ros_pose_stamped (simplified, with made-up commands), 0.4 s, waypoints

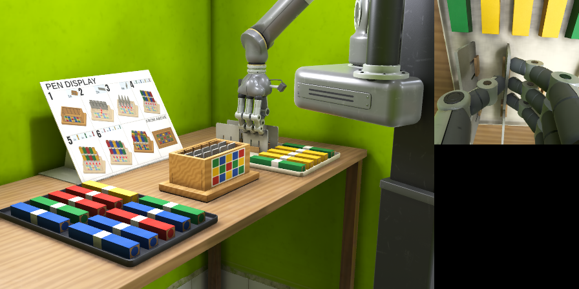R 664 -130 88, 1 0 -100, -36 93 0, 0, tips 0 -13 176, 30 12 178, 0 11 178, -30 10 178. Base. Camera -644 863 433, 82 -53 -24, -54 -84 0
pose: {position: {x: 0.6641, y: -0.1301, z: 0.0881}, orientation: {x: -0.185, y: 0.983, z: -0.001, w: 0.003}}
gripper: {position: 0.0002}
thumb: {thumb_x: 0.0000, thumb_y: -0.0127, thumb_z: 0.1761}
index: {index_x: 0.0303, index_y: 0.0115, index_z: 0.1779}
middle: {middle_x: 0.0000, middle_y: 0.0108, middle_z: 0.1779}
ring: {ring_x: -0.0303, ring_y: 0.0097, ring_z: 0.1784}
base: {forward: 0.0000, left: 0.0000, turn_left: 0.000}

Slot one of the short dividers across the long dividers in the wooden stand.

pose: {position: {x: 0.6621, y: -0.1275, z: 0.1166}, orientation: {x: -0.185, y: 0.983, z: 0.007, w: -0.002}}
gripper: {position: 0.0003}
thumb: {thumb_x: 0.0000, thumb_y: -0.0001, thumb_z: 0.1698}
index: {index_x: 0.0303, index_y: 0.0044, index_z: 0.1758}
middle: {middle_x: 0.0000, middle_y: 0.0055, middle_z: 0.1753}
ring: {ring_x: -0.0303, ring_y: 0.0027, ring_z: 0.1751}
